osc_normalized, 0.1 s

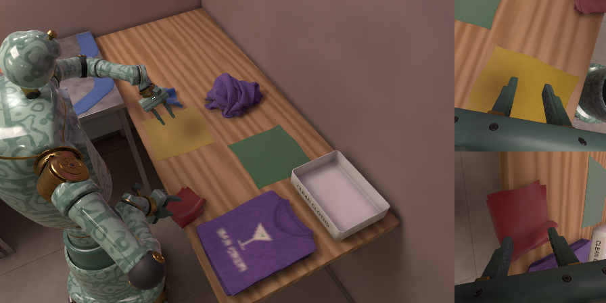R 315 -208 864, 65 18 -74, 70 22 67, 53. L 437 142 942, 27 -48 -84, -96 -14 -22, 38. Base. Camera 207 -928 1984, 27 59 -77, 89 -45 -3

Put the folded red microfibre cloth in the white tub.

[-0.063, -0.017, -0.019, 0.028, -0.110, 0.001, 0.04, 0.000, 0.000, 0.000, 0.000, 0.000, 0.000, 0.30, 0.000, 0.000, 0.000]
